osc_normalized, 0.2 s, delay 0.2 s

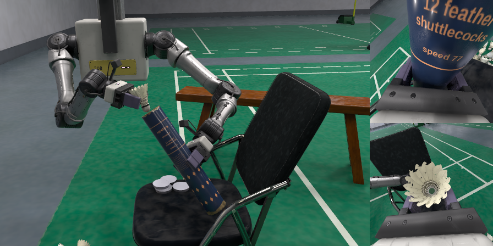R 604 160 824, 35 90 -26, 93 -36 1, 46. L 659 301 618, 74 -55 -39, -67 -53 -52, 69. Base. Camera 1737 266 1139, -94 3 -33, 4 100 -2

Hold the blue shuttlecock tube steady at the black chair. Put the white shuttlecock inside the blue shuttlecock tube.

[0.004, 0.014, -0.025, 0.000, 0.000, 0.000, -0.66, 0.000, 0.000, 0.000, 0.000, 0.000, 0.000, -0.41, 0.000, 0.000, 0.000]
